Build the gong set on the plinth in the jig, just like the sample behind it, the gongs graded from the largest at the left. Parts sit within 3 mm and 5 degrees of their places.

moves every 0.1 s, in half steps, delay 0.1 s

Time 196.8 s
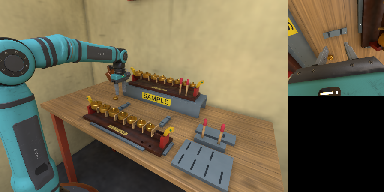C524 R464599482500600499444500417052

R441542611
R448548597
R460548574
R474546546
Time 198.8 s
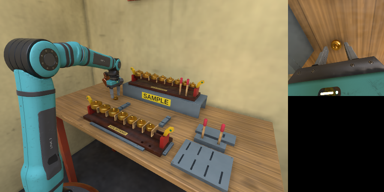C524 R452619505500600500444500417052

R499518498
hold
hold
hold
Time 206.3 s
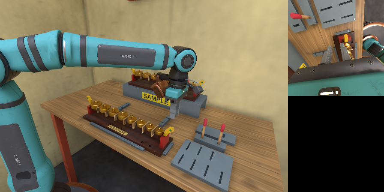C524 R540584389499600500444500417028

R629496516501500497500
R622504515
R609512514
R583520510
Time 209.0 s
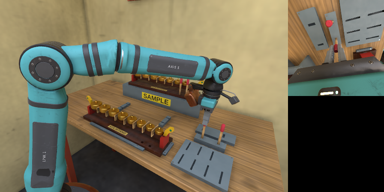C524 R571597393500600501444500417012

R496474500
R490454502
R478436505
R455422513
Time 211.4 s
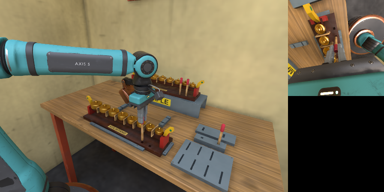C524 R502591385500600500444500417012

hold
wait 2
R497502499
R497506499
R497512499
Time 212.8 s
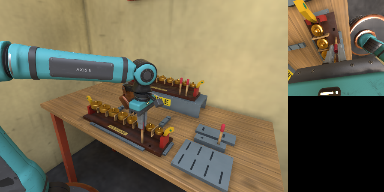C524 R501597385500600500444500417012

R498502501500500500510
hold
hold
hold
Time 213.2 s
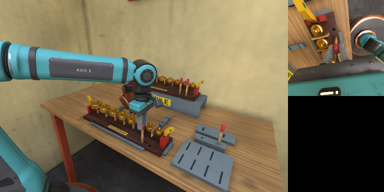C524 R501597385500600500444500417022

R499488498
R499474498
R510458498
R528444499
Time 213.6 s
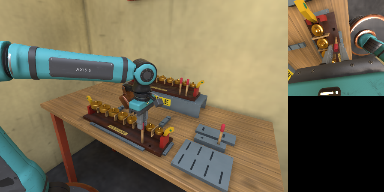C524 R502595385500600500444500417022

R560442498500500500506
R592448495
R616460496
R628470495
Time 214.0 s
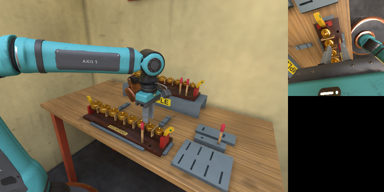C524 R512586385500600501444501417028

R633478495
R635482494
R637486493
R637490495
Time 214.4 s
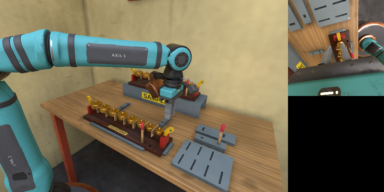C524 R535583384499600501444500417028

R637494495
R637496495
R635500496
R635504496
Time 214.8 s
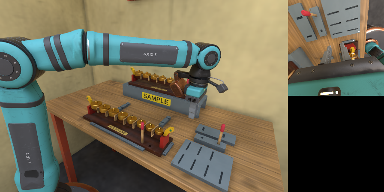C524 R558582384500600501444500417028

R627510495
R616516496
R590522496
R558528499
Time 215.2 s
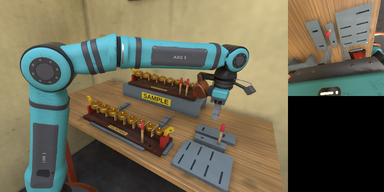C524 R579584383499600501444500417028

R530526500
hold
R503506501
hold
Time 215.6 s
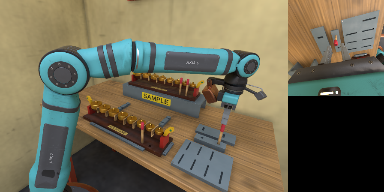C524 R585588383500600501444500417028

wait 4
R496496502
hold
hold
R496506502
R496516502
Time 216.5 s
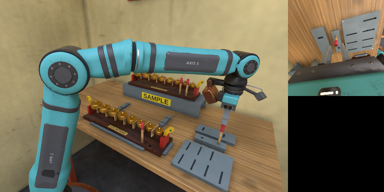C524 R585588383500600501444500417028

R496528502
R498536501
R497536499
R498528501
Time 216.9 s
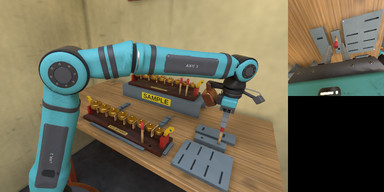C524 R585592383500600501444500417028

R496516500
R496506502
hold
R498498501
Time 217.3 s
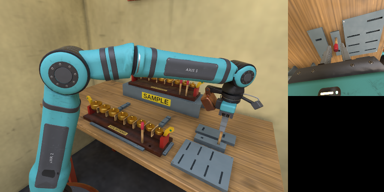C524 R585596383500600501444500417028

R498498501500500500472
hold
hold
hold
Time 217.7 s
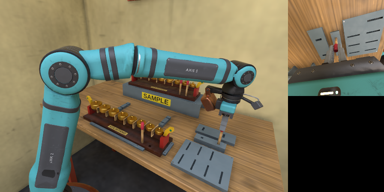C524 R585597383500600501444500417012

R497488499
R497474499
R491456493
R477440482
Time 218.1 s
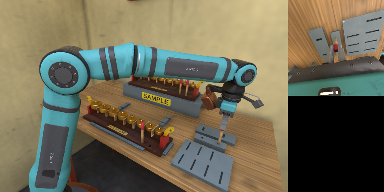C524 R585594383500600501444500417012

R456434464
R430432445
R410438434
R395444430
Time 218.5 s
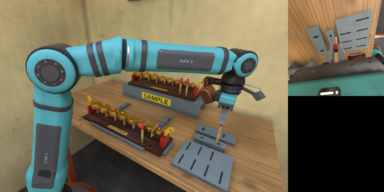C524 R576583375500600501444501417012

R385450436
R377454448
R372460462
R366464477
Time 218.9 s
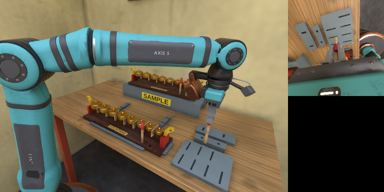C524 R559576366500600501444501417012

R364472493
R363480511
R365492530
R369504546
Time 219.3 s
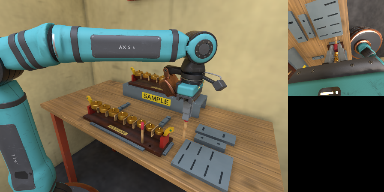C524 R534572366500600500444500417012

R378520555
R387540562
R407560558
R431574547
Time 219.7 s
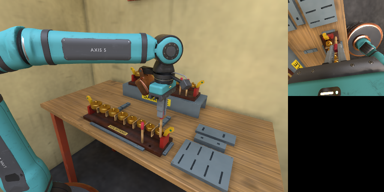C524 R517577374500600500444500417012

R457576532501500502500
R477566517
R488548507
hold
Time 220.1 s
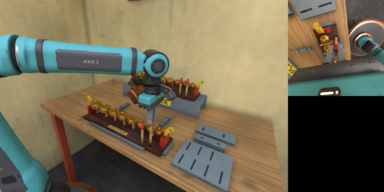C524 R510590380499600500444500417012

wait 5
R499498498
hold
R499500498
hold
hold
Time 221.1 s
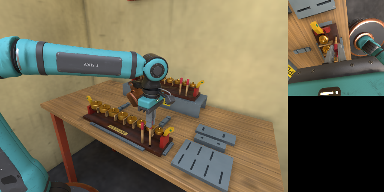C524 R510591380500600500444500417012

R499498498
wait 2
R497500499
R497504499
R497510499
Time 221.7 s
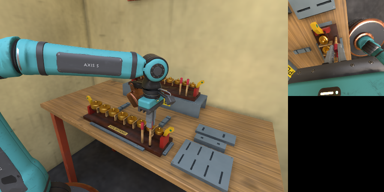C524 R510592379500600500444500417012

R497514499
R497518499
R500518500
R500518500
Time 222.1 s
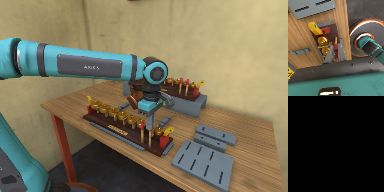C524 R510594379500600500444500417012

R500516500
R497510499
hold
hold
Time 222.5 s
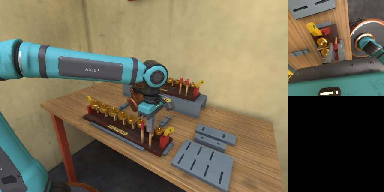C524 R510597379500600500444500417012

R497502499500500500510
hold
hold
hold
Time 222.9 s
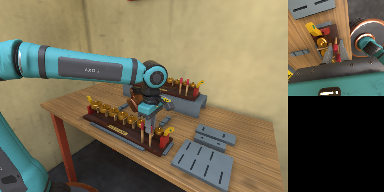C524 R510597379500600500444500417022

R497494499
R497482499
R498466501
R495442509
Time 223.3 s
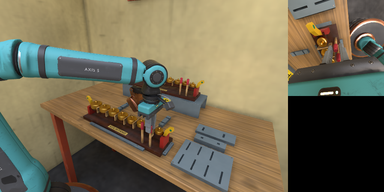C524 R510596379500600500444500417022

R488424518500500500538
R479404533
R470394546
R465386554
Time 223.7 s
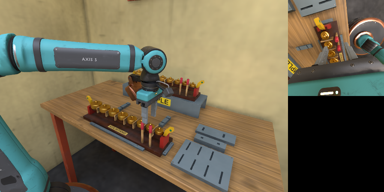C524 R507581384500600500443500417060

R462386558
R465396554
R468410551
R474430542
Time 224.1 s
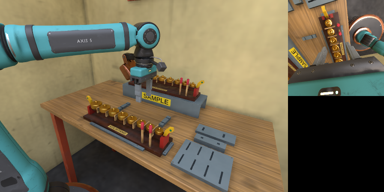C524 R502563393500600500443500417060

R479450531
R486470519
hold
hold
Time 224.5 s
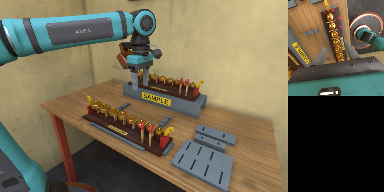C524 R499557398500600500444500417060

hold
hold
hold
hold
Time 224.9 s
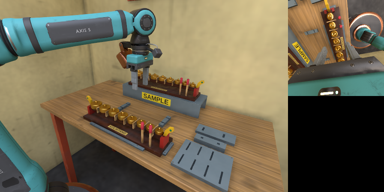C524 R499557398500600500444500417060

hold
hold
hold
hold
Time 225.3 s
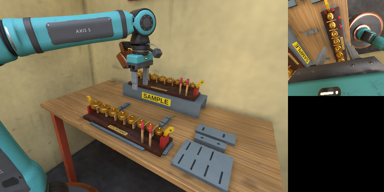C524 R499557398500600500444500417060

done
